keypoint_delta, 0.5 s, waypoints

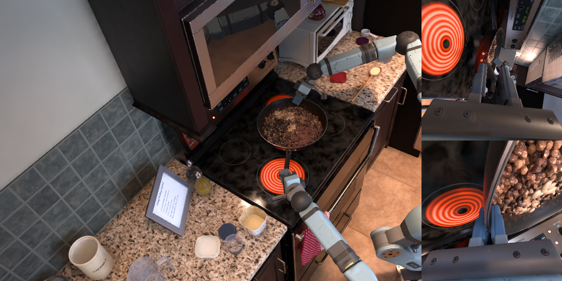R 176 1347 1376, -52 84 -18, -30 -37 -88, 5. L 59 1269 890, -25 30 92, -2 -95 31, 19. Camera 1450, -14 74 66, 98 18 0

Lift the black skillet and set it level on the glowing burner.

R480522629499498489504501497 L530523620482519488482483500
